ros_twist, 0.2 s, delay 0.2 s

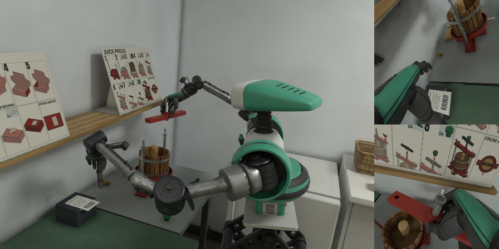R 506 -334 356, 16 39 -91, 93 -38 1, 27, tips 17 26 124, 21 69 125, 3 68 125, -12 67 121, -27 65 109. L 627 139 197, 0 -2 -100, -42 91 -2, 96, tips 15 31 112, 21 -124 112, 4 -125 113, -13 -125 109, -30 -121 89. Base. Camera 93 1195 775, 19 -94 -28, -97 -22 7

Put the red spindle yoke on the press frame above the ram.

right_twist: {linear: {x: 0.056, y: 0.159, z: -0.079}, angular: {x: 0.04, y: 0.01, z: 0.44}}
right_gripper: {position: 0.013}
right_thumb: {thumb_x: 0.000, thumb_y: 0.000, thumb_z: 0.000}
right_index: {index_x: 0.000, index_y: 0.000, index_z: 0.000}
right_middle: {middle_x: 0.000, middle_y: 0.000, middle_z: 0.000}
right_ring: {ring_x: 0.000, ring_y: 0.000, ring_z: 0.000}
right_little: {little_x: 0.000, little_y: 0.000, little_z: 0.000}
left_twist: {linear: {x: 0.000, y: 0.000, z: 0.000}, angular: {x: 0.00, y: 0.00, z: 0.00}}
left_gripper: {position: 0.096}
left_thumb: {thumb_x: 0.000, thumb_y: 0.000, thumb_z: 0.000}
left_index: {index_x: 0.000, index_y: 0.000, index_z: 0.000}
left_middle: {middle_x: 0.000, middle_y: 0.000, middle_z: 0.000}
left_ring: {ring_x: 0.000, ring_y: 0.000, ring_z: 0.000}
left_little: {little_x: 0.000, little_y: 0.000, little_z: 0.000}
cmd_vel: {linear: {x: 0.000, y: 0.000}, angular: {z: 0.00}}
